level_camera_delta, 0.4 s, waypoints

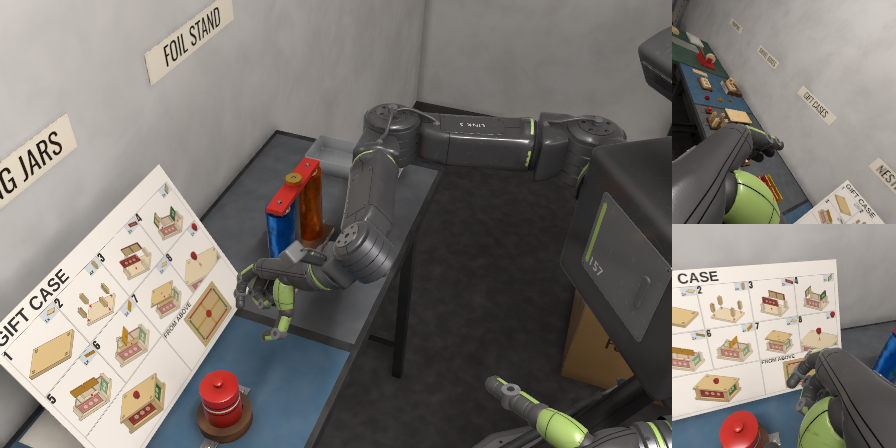R -127 749 642, -46 82 -34, -58 0 81, 40, tips 14 9 116, 15 84 117, 6 43 74, -10 41 64, -21 39 59. L 108 507 312, -75 26 61, 64 4 77, 96, tips 15 12 123, 21 -106 124, 4 -106 125, -13 -107 122, -28 -104 102. Base. Camera 942, 0 66 75, 100 0 0

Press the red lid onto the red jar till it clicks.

R508495506500500500501t501500500i500500500m500500500r500500502l500500500 L500500500 B500500500
